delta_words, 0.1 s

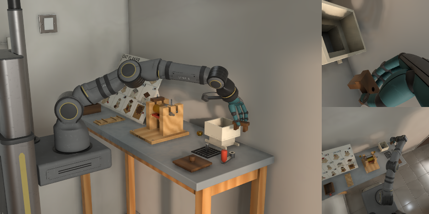R 293 487 1464, 25 95 -18, 58 0 81, 21, tips 13 22 104, 18 55 105, 3 55 105. Base. Camera 610, 0 28 96, 100 1 0

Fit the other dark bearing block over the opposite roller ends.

R left 22 up 51 away 16 ccw 9 tipleft 1 close 15t501513496i500492497m500495498 B500500500
